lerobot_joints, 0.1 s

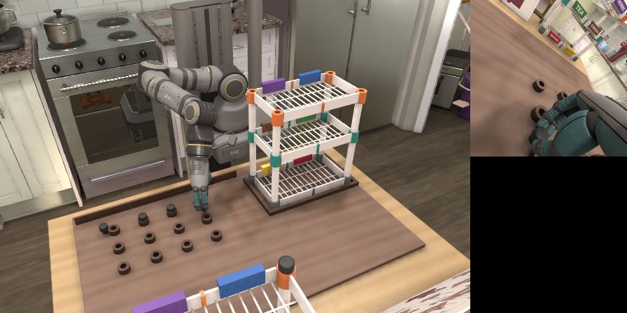R joints 96 74 96 108 -102 65 52, 473 -262 37, 0 0 -100, 84 -54 1, 13, tips 13 25 104, 20 51 105, 5 50 105. Torso joints 476. Base. Camera 1145 -474 663, -75 33 -57, 43 90 -3
{"j1.pos": 96.4, "j2.pos": 74.4, "j3.pos": 96.0, "j4.pos": 108.2, "j5.pos": -101.7, "j6.pos": 65.4, "j7.pos": 51.6, "grip.pos": 16, "thumb_x.pos": 12.6, "thumb_y.pos": 24.7, "thumb_z.pos": 104.2, "index_x.pos": 20.2, "index_y.pos": 51.1, "index_z.pos": 105.3, "middle_x.pos": 5.2, "middle_y.pos": 50.0, "middle_z.pos": 105.3, "t1.pos": 475.5, "forward.pos": 0.0, "left.pos": 0.0, "turn_left.pos": 0.0}

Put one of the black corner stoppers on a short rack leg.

{"j1.pos": 96.3, "j2.pos": 74.4, "j3.pos": 95.9, "j4.pos": 108.2, "j5.pos": -101.7, "j6.pos": 65.4, "j7.pos": 51.6, "grip.pos": 0, "thumb_x.pos": 13.6, "thumb_y.pos": 36.6, "thumb_z.pos": 101.2, "index_x.pos": 19.5, "index_y.pos": 47.1, "index_z.pos": 104.0, "middle_x.pos": 4.8, "middle_y.pos": 45.0, "middle_z.pos": 103.1, "t1.pos": 475.5, "forward.pos": 0.0, "left.pos": 0.0, "turn_left.pos": 0.0}
